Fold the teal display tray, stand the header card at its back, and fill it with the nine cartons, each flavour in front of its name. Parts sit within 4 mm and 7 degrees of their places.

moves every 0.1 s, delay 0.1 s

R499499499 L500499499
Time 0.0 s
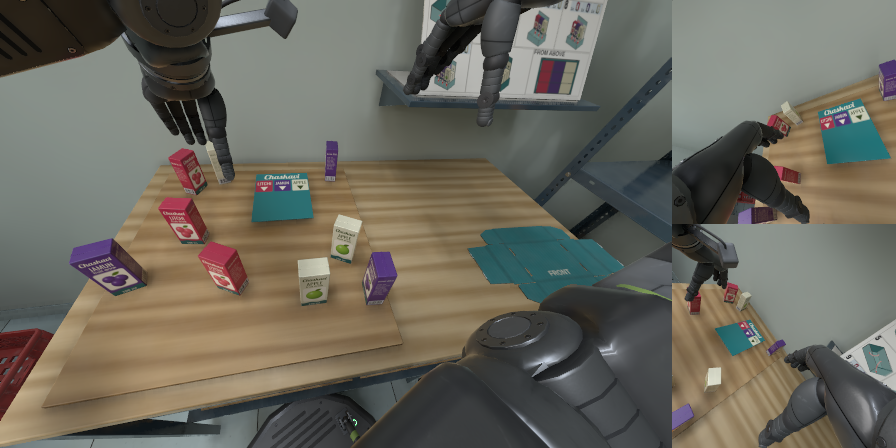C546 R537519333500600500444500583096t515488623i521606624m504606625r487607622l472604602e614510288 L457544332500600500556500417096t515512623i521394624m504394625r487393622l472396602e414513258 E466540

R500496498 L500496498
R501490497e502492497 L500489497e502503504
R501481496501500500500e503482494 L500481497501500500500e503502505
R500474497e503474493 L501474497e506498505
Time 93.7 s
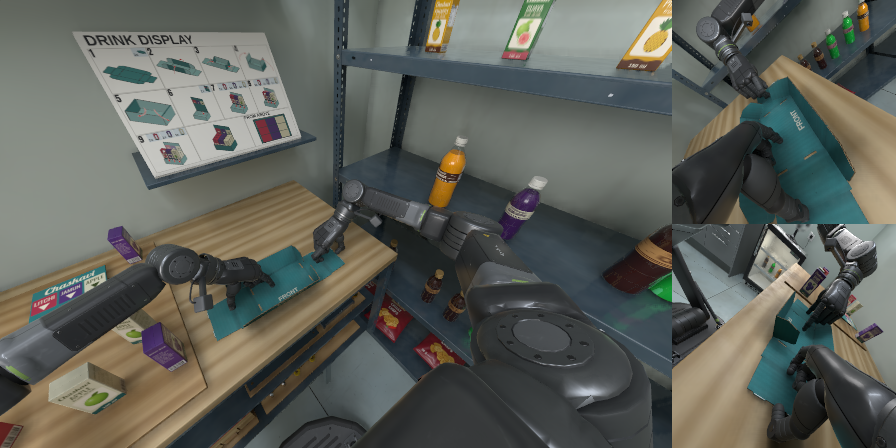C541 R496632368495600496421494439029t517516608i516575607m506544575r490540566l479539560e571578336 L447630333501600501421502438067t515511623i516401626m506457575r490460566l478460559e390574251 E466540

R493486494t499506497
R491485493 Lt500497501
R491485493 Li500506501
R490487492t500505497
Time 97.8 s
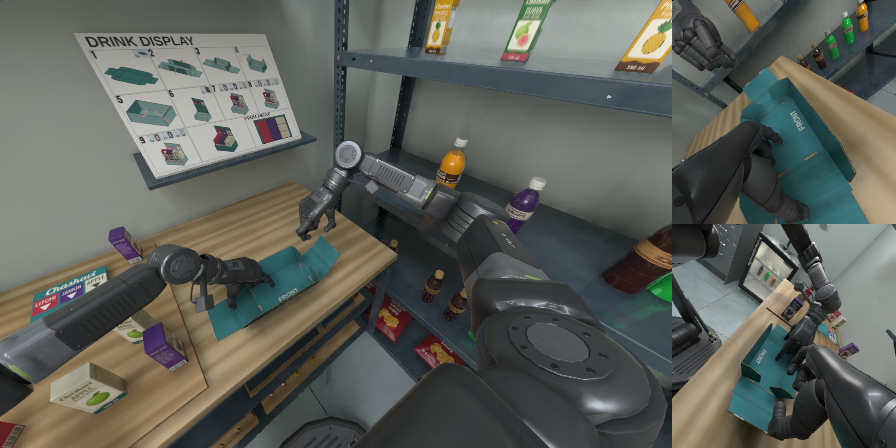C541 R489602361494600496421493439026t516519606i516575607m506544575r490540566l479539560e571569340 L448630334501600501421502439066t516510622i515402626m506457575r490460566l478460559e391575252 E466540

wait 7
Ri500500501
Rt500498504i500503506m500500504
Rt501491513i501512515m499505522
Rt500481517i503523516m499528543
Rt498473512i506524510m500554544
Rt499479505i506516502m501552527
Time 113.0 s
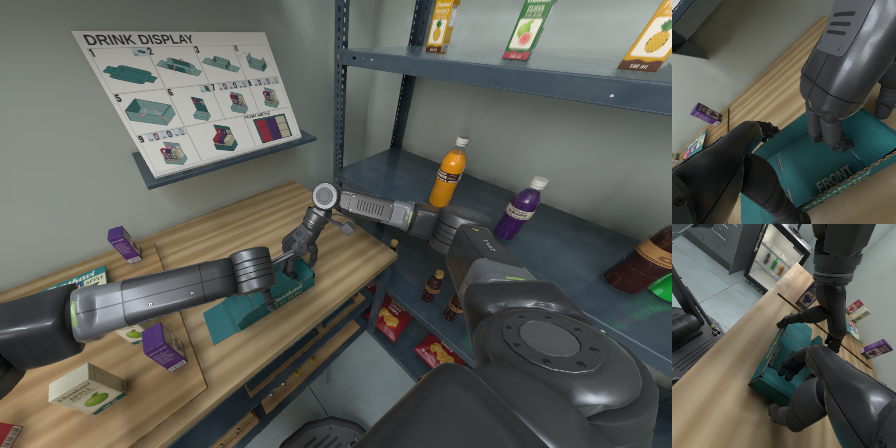C541 R478624350500600500421500438042t515518624i524575625m507576626r490540566l479539559e566576339 L453624334500600500561499421096t515519619i521390622m504391624r488383616l472393600e404558268 E466540

hold
R500499498m500499499
hold
R501499498
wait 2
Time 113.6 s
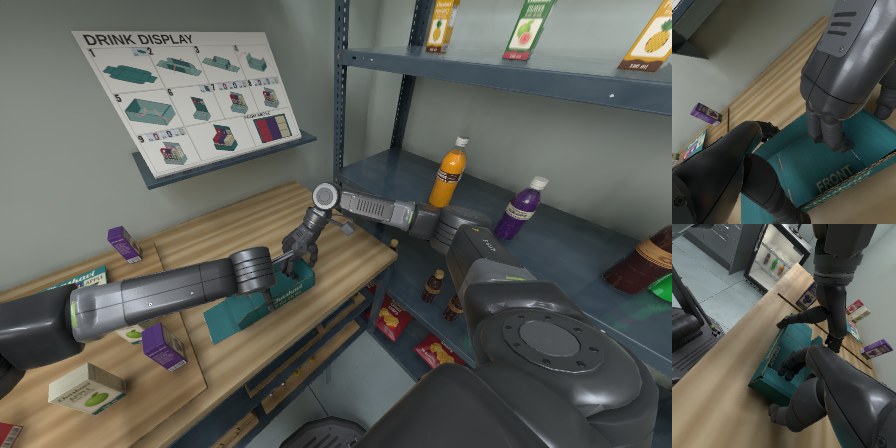C541 R478624350500600500421500439042t515518624i524575625m507575625r490540566l479539559e566576339 L453624334500600500561499421096t515519619i521390622m504391624r488383616l472393600e404558268 E466540

hold
R499500498502500497500t500505500i500495500m499500500 Lm500499499l500499500
R498501498505500494500 Lt500501499i500498499m500497498l500497499
R498501498507500492500i500501500 Lt500503498i500495497m500494496l500495497
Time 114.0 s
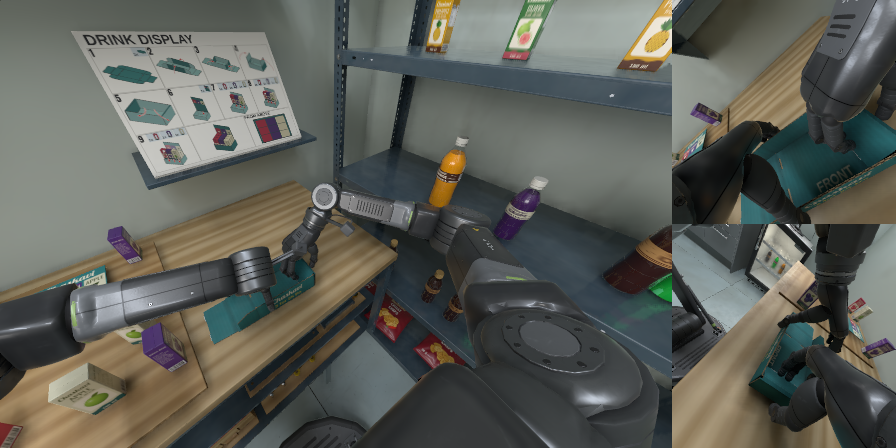C541 R478624350503600502421503439039t515520624i524574625m506575625r490540566l479539559e566576339 L453624334500600500561499421096t515519619i521390622m504391623r488383616l472392600e404558268 E466540

R499501498507500491500t500504500i500503500 Li500495497m500494496l500495496
R500501499507500492500m501500500 Li500496498m500496498
R500502499505500494500t500503500
R501501500502500498500t500503500
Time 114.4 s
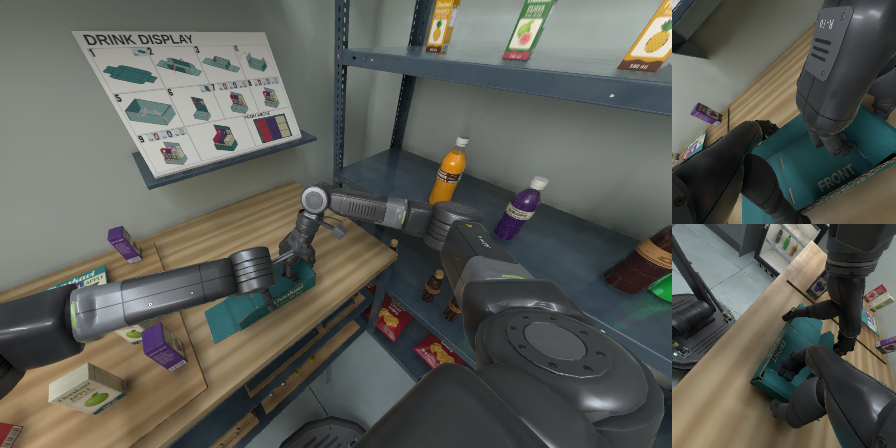C541 R479625350514598511422518440036t515525624i524575625m506575625r490540566l479539559e563575340 L453624334500600500561499421096t515522617i521385619m504384620r488383616l472388597e405558268 E466540

R502500500499500502500t500503500
R504499501496500505500t500503500
R504498502494500508500t500503500
R504498502493500509500t500503500
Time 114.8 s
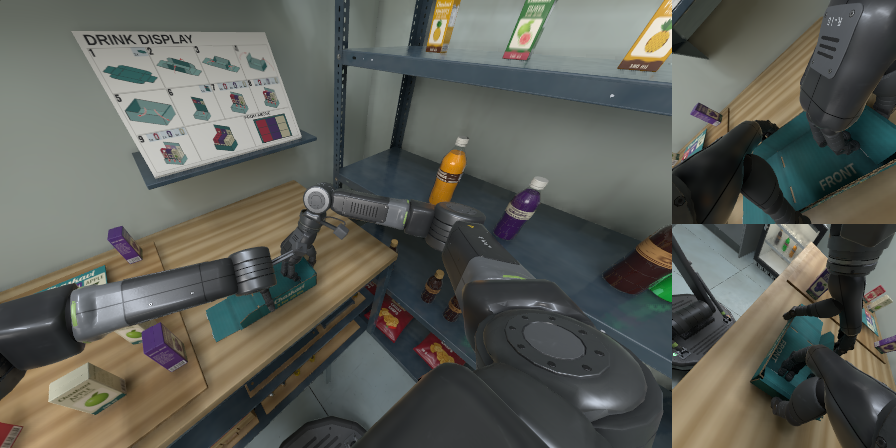C541 R479625350512599510422516439033t515528624i524575625m507575625r490540566l479539559e564575340 L453624334500600500561499421096t515522617i521384618m504384620r488383616l472388597e405558268 E466540

R504498502493500508500t500503500
R503498501493500508500t500503500
R502498501493500509500t499500500
R503498501494500508500t501512496i499493499m499493498r500500499l500500499
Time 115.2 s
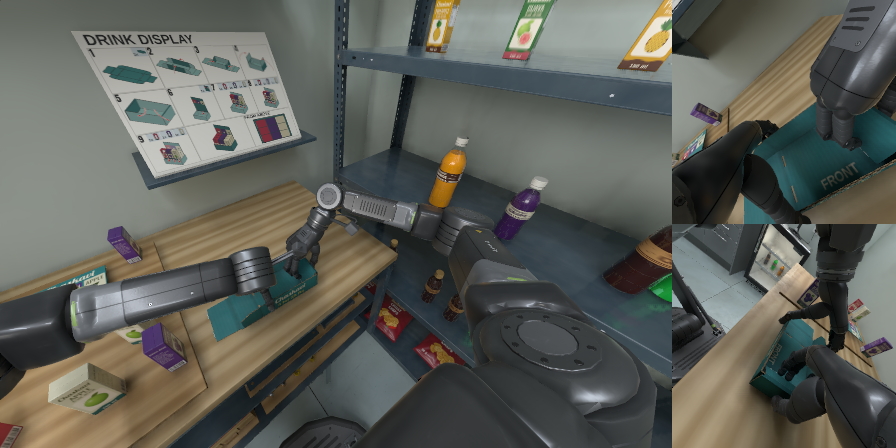C541 R480625351498600498421497439031t515530624i524576625m507576625r490540566l479539559e567577338 L453624334500600500561499421096t515522617i521384618m504384620r488383616l472388597e404558268 E466540

R502498501496500506500t503525490i499486497m499486496r500500497l500500498
R501498500498500504500t505535483i498480495m499482494l501500497
Rt503526487r500500497
Rt501517492i499487496m500489496r500500497l501501497 Li500501500
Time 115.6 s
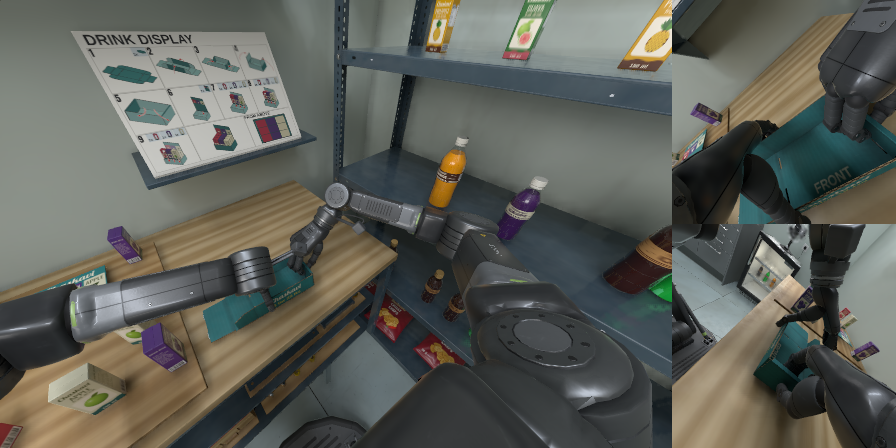C541 R481625352490599493422488439001t517548618i523564623m506564622r491540564l479539557e570579337 L453623334500600500561499421096t515522617i521384618m504384620r488383616l472388597e404558268 E466540

Ri499487496m500489496
Rt501517492i499486496m500488496r500500497l500500498
Rt501519490i498486496m499488496r499500497l500500498
Rt501520489i498485495m499487495l500500498
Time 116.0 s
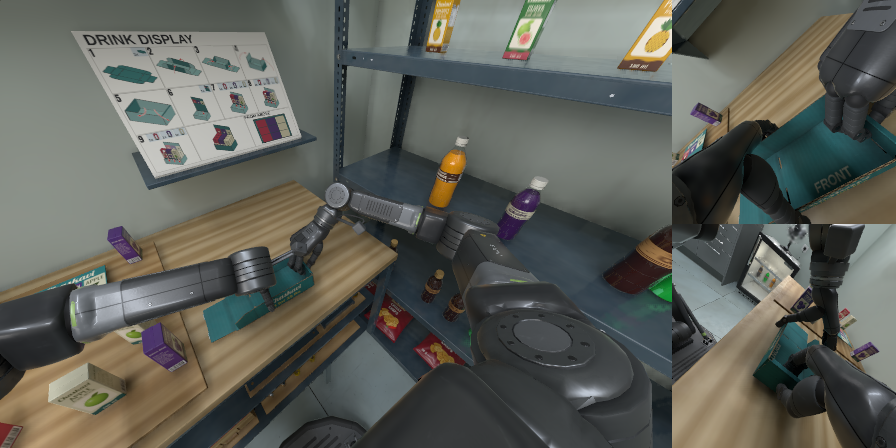C541 R481625352490599493422488439000t517547620i523563624m506563622r491540560l479539554e570579337 L453624334500600500561499421096t515522617i521385618m504384620r488383616l472388597e404558268 E466540

R499500498499500496500t500515494i499489497m500491497r500501497l500501498
R498501499497500489500t499510497i500492498m500494498r500501498
R497502500495500484500t498506498i500494498m500495498l500501499
R497503500492499483500t497504498i500495498m500496499r500501499l500501499e470494509
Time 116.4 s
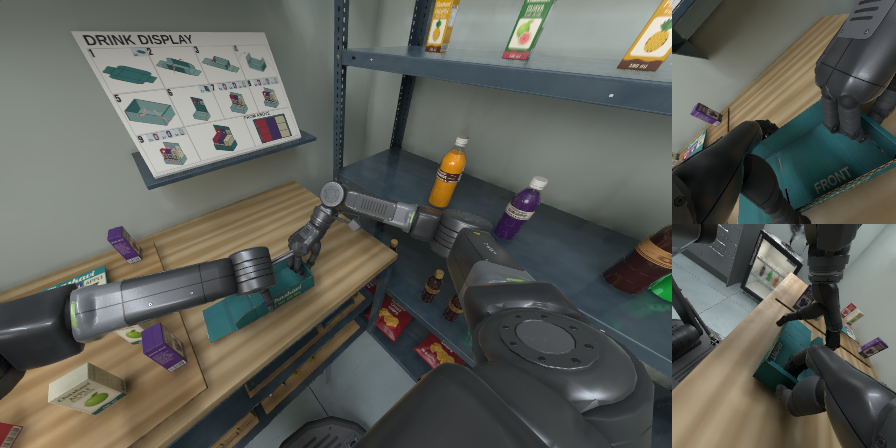C541 R481625352497600491421492439001t516547621i523563624m506562623r490541558l479540552e567578338 L453623334500600500561499421096t515522617i521385618m504384620r488383616l472388596e404558268 E466540

R498505500492499487500t497503498i500496498m500497499 L499499499
R499510500494500492500t498505498i500496499m500498500r500502499l500501499
R500512500496500495500i500498500m500499500
R501511501t501508498
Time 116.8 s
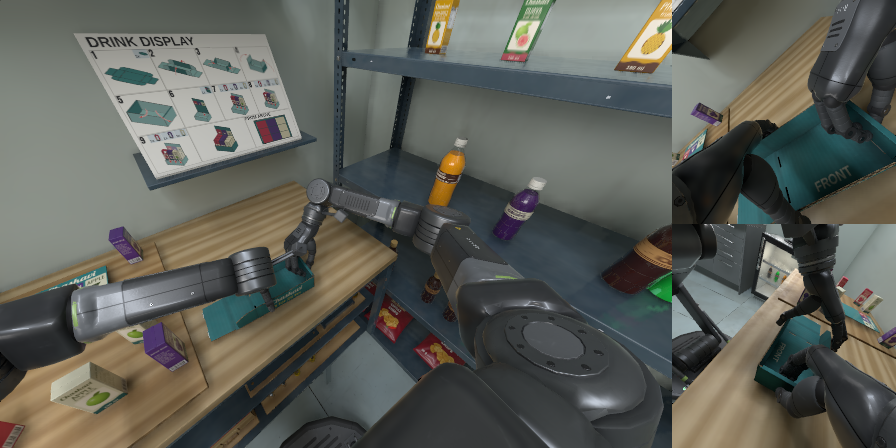C541 R480626352514597482421500438003t515543622i523561623m506561623r490542555l478541551e557577341 L453624334500600500561500421096t515522617i521384618m504384620r488383616l472388596e404559269 E466540

Ri499499500 Li500501501
R502511500t501507498
R502511500498501498500
Ri500499500 Li500503501
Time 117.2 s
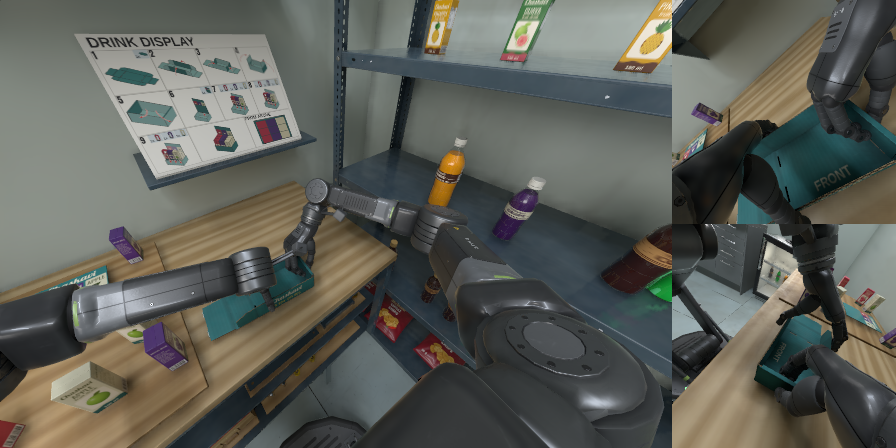C541 R480626353514597482422500438004t516543623i523561624m506561623r490543554l478542550e556577342 L453624334500600500561500421096t515522617i521383618m504384620r488383616l472388596e404559269 E466540

hold
Rt500505498 Lt500502500i500500499m500497498r500498498l500497497
R500508498498504498500t500502500i500500499r500500501 Lt499507496i500494496m500493495r500494495l499493494
R498505496499506498500t500499500i500501500m500501500 L498500499i500493495r500494496
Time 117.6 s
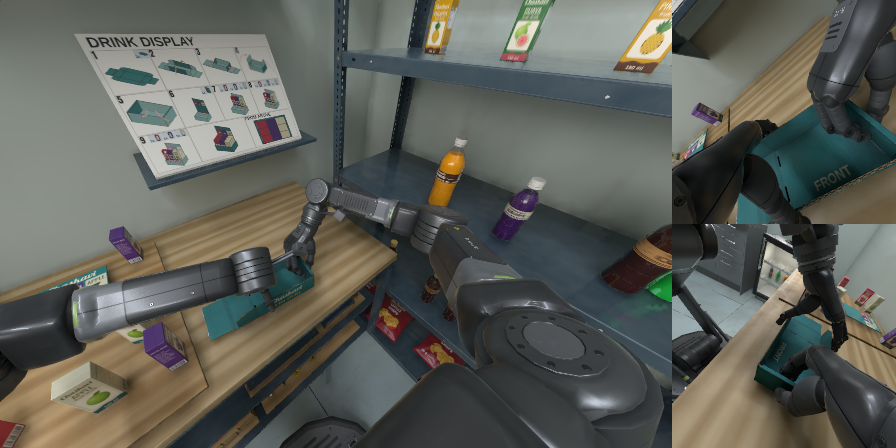C541 R480626352514597482422500438004t516542623i523561624m506561623r490543554l478542550e556577342 L453624334500600500561500421096t515523617i521384617m504383619r488382615l472387596e404559269 E466540

R498504495503505502500t500499500i500502500m500502500 L491501495
R500502495508502506500t500499499i500503500m500503500 L483501490500501500500t501502499
R500501494512501509500t500499499i500503500m500503500 L478501485500502500500t501501499
R500500494512500509500t500493500i500506501m500506501r500499501l500499501 L476501483i500501501
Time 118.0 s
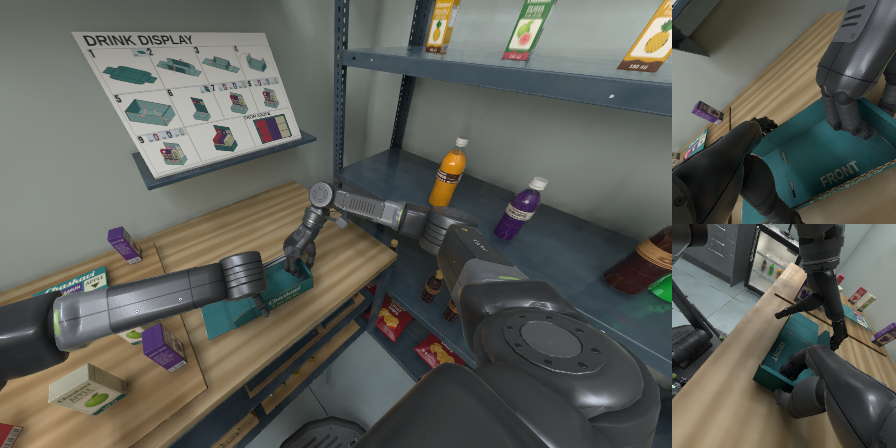C541 R479627351510599487419500442008t516539623i523563624m506562623r490543555l478542550e561577340 L449624332500600499560499420096t514529614i521377613m504377615r488377611l471382591e401559266 E466540

R499499494509500506500t499482501i500513501m500512501r500499502 L479501484501502500500
R498500496505500503500t499480501i500514501m500513501r500498506l500499504 L484501488e486496487
R496501497t500485501i501509501m500509501r500499505l501497505 L490500493
R497502497i501502500m500503501r500498507l501499506
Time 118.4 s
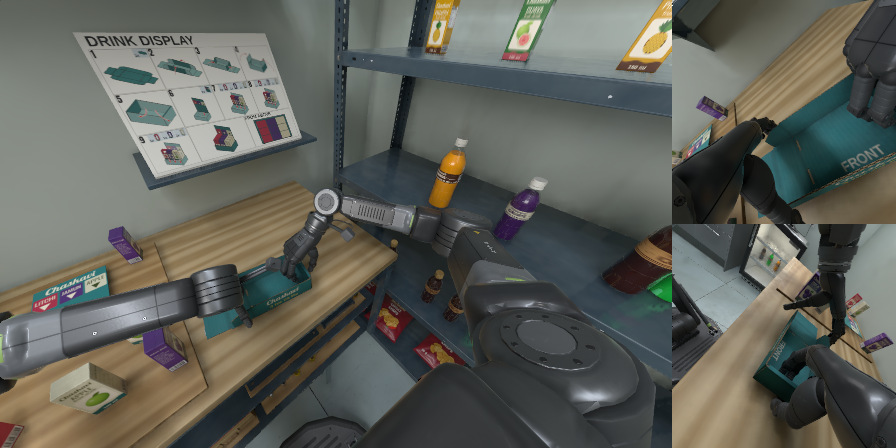C541 R478627350501600500418501442039t515523624i523577625m506575624r491541559l478540553e567578338 L441625326500600500558500419096t515529613i521378614m504377615r488377611l471382591e394558259 E466540

R497502497i500498500
R497501496i500498500r499499505l500501503 L500499499
R497503496t500499500r499501504l500500502
R497505496r499500504
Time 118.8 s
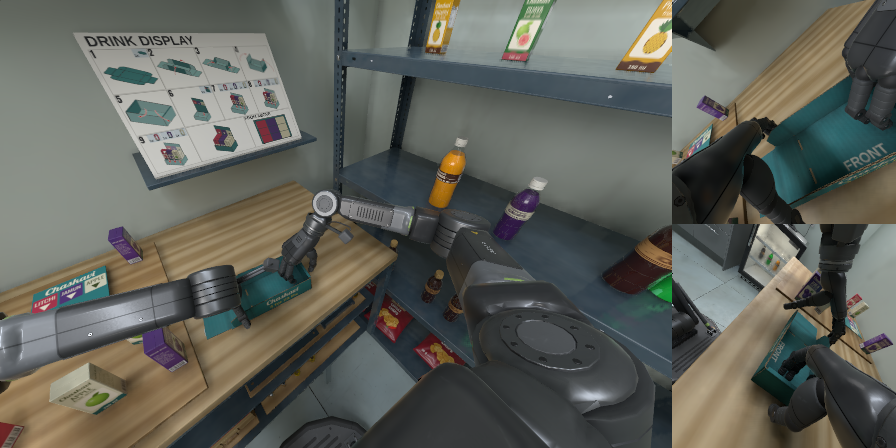C541 R477628349500600501418500442044t515518624i524576625m506577625r490540563l478540558e566578338 L440625326500600500558500419096t515529613i521378614m504377615r488377611l471382591e393558259 E466540

R498507497r500500504
R500509498r500500505
Rr500500501
Rr500500499
